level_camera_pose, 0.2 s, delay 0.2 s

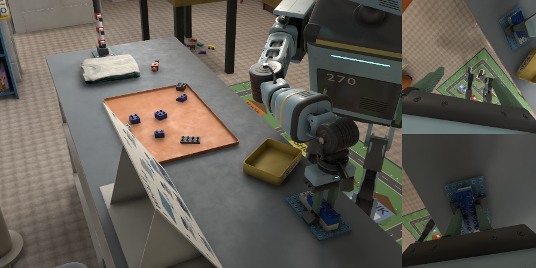R 305 732 795, 1 100 0, -94 1 -35, 30. L 541 545 874, 0 100 0, -89 0 46, 110. Base. Camera 780, 0 55 84, 100 0 0
R576683449501600500406501465030 L635636469500600500411500546110 B500500500

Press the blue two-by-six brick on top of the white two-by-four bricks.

R576690449501600500406501465000 L635636468
